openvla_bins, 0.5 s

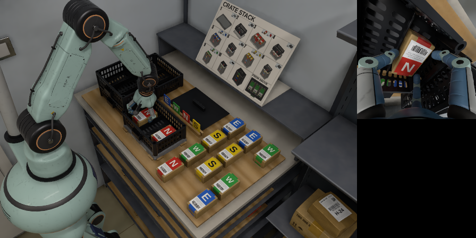R -154 -31 1437, -16 53 83, -62 -71 33, 74, tips 0 -49 147, 37 23 146, -36 22 146. Base. Camera 1091, 0 -70 -71

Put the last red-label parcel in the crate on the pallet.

128 114 116 156 112 148 140 128 128 128 128 128 128 128 128 128 128 128 128
